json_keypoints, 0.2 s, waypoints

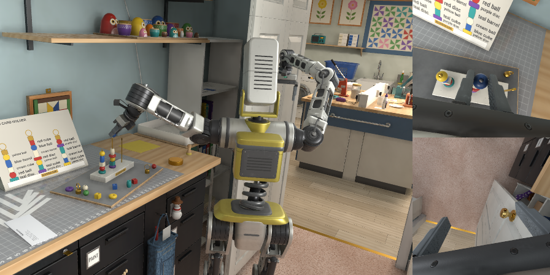R 471 -172 394, 0 0 -100, 0 100 0, 110. L 252 629 209, 22 63 -75, 94 -34 0, 24. Base. Camera -1425 215 719, 96 -1 -29, 1 -100 7
{"right": {"points": [470.8, -172.5, 513.9, 470.8, -237.4, 393.8, 470.9, -107.4, 393.9]}, "left": {"points": [225.3, 554.1, 298.4, 272.8, 622.0, 208.9, 231.5, 636.8, 208.9]}, "base": [0.0, 0.0, 0.000]}

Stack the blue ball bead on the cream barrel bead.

{"right": {"points": [470.7, -172.5, 513.9, 470.8, -237.4, 393.9, 470.9, -107.4, 393.9]}, "left": {"points": [226.6, 559.5, 285.6, 263.0, 631.6, 196.3, 244.1, 638.3, 196.3]}}
